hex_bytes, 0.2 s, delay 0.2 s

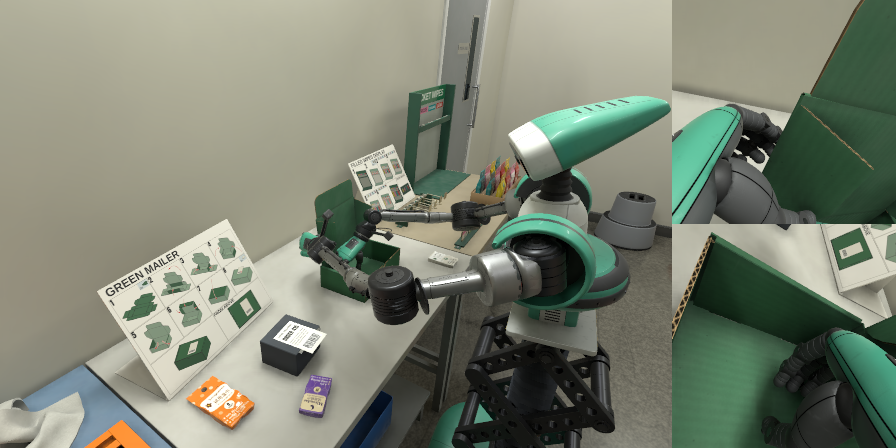R 44 741 1123, -1 100 1, -79 0 -61, 31, tips 15 23 123, 21 67 124, 5 70 125, -12 73 121, -27 74 109. L -50 610 1135, 43 49 76, 88 -1 -48, 63, tips 17 -6 125, 21 -84 125, 4 -84 126, -12 -85 122, -28 -87 109. Base. Camera 758, 0 43 90, 100 1 0

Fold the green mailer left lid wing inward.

800800800800800800A7480080080080080080080080080080080080080080080071F7F960F7FB6ED80463F7EB808800800800800800800800800800800800800800800800800
